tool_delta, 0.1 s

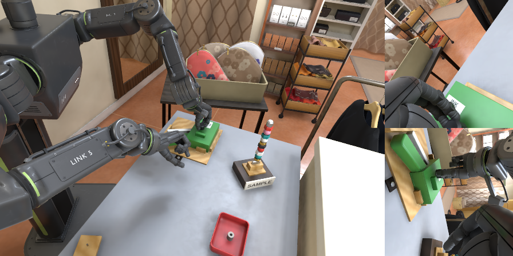R 13 466 445, 64 75 -14, 36 -14 92, 13, tips 12 21 105, 13 58 106, 6 36 62, -8 34 55, -18 33 50. L 75 525 673, 0 100 0, -64 0 -77, 20, tips 13 -22 104, 20 -54 106, 5 -55 105, -8 -34 56, -17 -32 50. Base. Camera 585, 5 63 78, 100 -8 0

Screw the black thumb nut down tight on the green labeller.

R500500500500500500499t500500500i500500500m500500500r500500500l500500500 L500500501500500539483t501479493i499508496m500507496r500500498l500500499 B500500500
